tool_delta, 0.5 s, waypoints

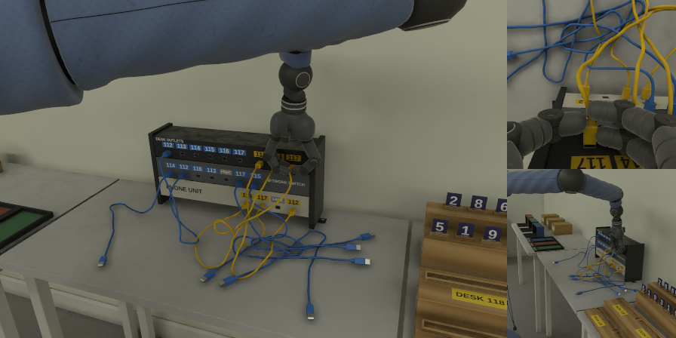R 78 442 1007, -4 99 16, -93 -10 35, 3, tips 0 -16 158, 15 5 159, -15 15 162. Base. Camera 624, -1 39 92, 100 4 0

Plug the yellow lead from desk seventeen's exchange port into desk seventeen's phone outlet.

R492500504500501500497t500521486i500486490m500479488 B500500500
